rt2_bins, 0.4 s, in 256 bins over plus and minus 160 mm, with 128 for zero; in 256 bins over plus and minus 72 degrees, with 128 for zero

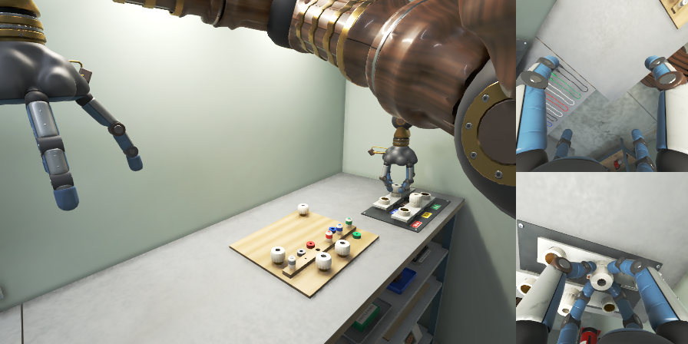R 542 -656 70, 0 0 -100, -46 -89 0, 36, tips 0 -28 179, 27 0 178, 0 28 178, -29 0 178. L 578 453 392, 0 0 -100, 0 -100 0, 195, tips 0 110 179, 110 0 179, 0 -110 179, -110 0 179. Base. Camera 95 468 501, 74 -61 -30, -65 -76 -5

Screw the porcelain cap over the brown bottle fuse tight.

0 128 128 128 128 128 125 200 128 120 130 138 128 131 129 137 132 119 128 131 128 128 128 128 128 128 0 128 128 128 128 128 128 128 128 128 128 128 128 128 128 128
